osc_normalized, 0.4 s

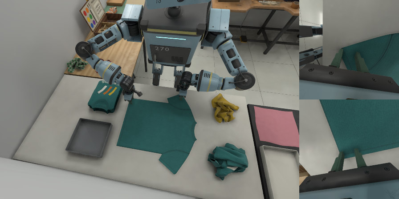R 374 -234 818, 1 0 -100, 100 -2 1, 32. L 279 125 816, -1 -1 -100, 100 0 -1, 37. Base. Camera 888 30 1741, -50 -12 -86, -18 98 -3

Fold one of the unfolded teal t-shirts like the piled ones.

[0.006, 0.001, -0.032, 0.000, 0.000, 0.000, 0.42, 0.002, -0.001, -0.032, 0.000, 0.000, 0.000, 0.33, 0.000, 0.000, 0.000]
